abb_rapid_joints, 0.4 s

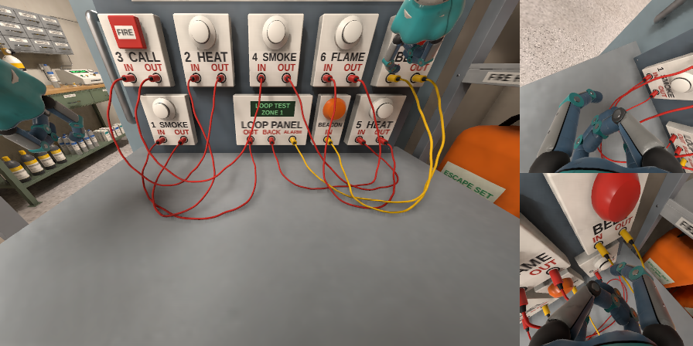R joints 121 54 -123 106 66 -66 -109, 582 -295 253, 63 -40 -67, -77 -32 -55, 0, tips 0 24 79, 17 0 124, 0 -6 96, -17 0 124. L joints 110 73 -126 137 44 -66 -57, 436 326 148, 59 23 -78, 72 29 63, 0, tips 0 -23 79, 17 0 124, 0 6 96, -17 0 124. Torso joints 472. Base. Head 0 32. Camera 166 0 247, 85 0 -53, 0 -100 0
T_ROB_R: MoveAbsJ [121.0,53.9,-123.4,105.6,66.1,-66.0,-108.7], vmax, fine, tool0;
T_ROB_R: g_MoveTo 0.0;
T_ROB_R: Set_thumb [0.0,23.6,79.4];
T_ROB_R: Set_index [16.5,0.0,123.7];
T_ROB_R: Set_middle [0.0,-5.5,96.1];
T_ROB_R: Set_ring [-16.6,0.0,123.6];
T_ROB_L: MoveAbsJ [110.4,72.5,-126.0,137.3,43.8,-66.5,-57.1], vmax, fine, tool0;
T_ROB_L: g_MoveTo 0.0;
T_ROB_L: Set_thumb [0.0,-23.4,79.4];
T_ROB_L: Set_index [16.5,0.0,123.6];
T_ROB_L: Set_middle [0.0,5.5,96.3];
T_ROB_L: Set_ring [-16.6,0.0,123.6];
Set_torso [471.7];
Set_base [0.0,0.0,0.0];
Set_head [0.0,31.9];

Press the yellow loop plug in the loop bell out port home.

T_ROB_R: MoveAbsJ [118.7,50.5,-125.8,105.5,58.5,-78.0,-113.4], vmax, fine, tool0;
T_ROB_R: Set_thumb [0.0,23.6,83.6];
T_ROB_R: Set_index [15.9,0.0,124.4];
T_ROB_R: Set_middle [0.0,-11.6,85.7];
T_ROB_R: Set_ring [-17.2,0.0,124.1];
T_ROB_L: MoveAbsJ [110.6,72.5,-126.0,137.3,44.0,-66.5,-57.2], vmax, fine, tool0;
T_ROB_L: Set_thumb [0.0,-23.4,84.9];
T_ROB_L: Set_index [16.9,0.0,123.6];
T_ROB_L: Set_middle [0.0,11.6,85.8];
T_ROB_L: Set_ring [-16.7,0.0,123.6];
Set_torso [470.7];
